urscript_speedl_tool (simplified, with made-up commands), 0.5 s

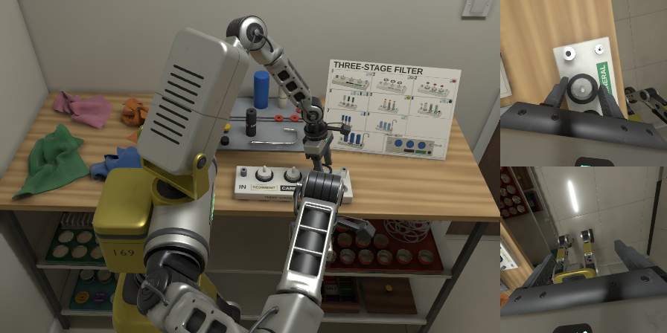R 124 769 530, 0 100 0, -1 0 -100, 110. L 241 1008 1053, 27 95 -14, -45 0 -89, 57. Base. Camera 1938, 1 69 72, 100 -1 0

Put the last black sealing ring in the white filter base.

right: speedl(in_tool([0.000, 0.000, 0.000, 0.00, 0.00, 0.00]), a=5)
right: rq_move(0)
left: speedl(in_tool([-0.004, 0.000, 0.013, 0.00, 0.00, 0.00]), a=5)
left: rq_move(148)
set_base([0.000, 0.000, 0.000])
